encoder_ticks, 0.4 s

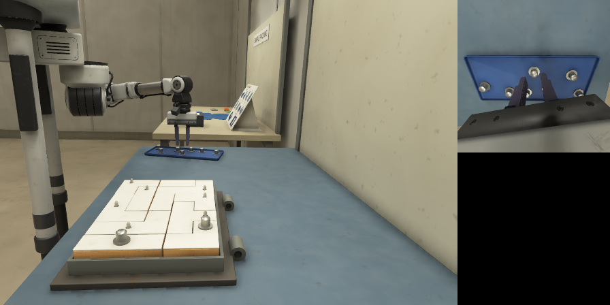R joints -84 88 81 134 85 98 61, 569 107 56, 0 0 -100, -94 35 0, 28. Torso joints 606. Base. Camera 243 -1010 316, 42 87 -25, 91 -42 3
1087,3047,2973,3568,3020,3159,2742,28,606,0,0,2048

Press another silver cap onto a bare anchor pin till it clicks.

1081,3016,3017,3573,3072,3149,2746,0,608,0,0,2048
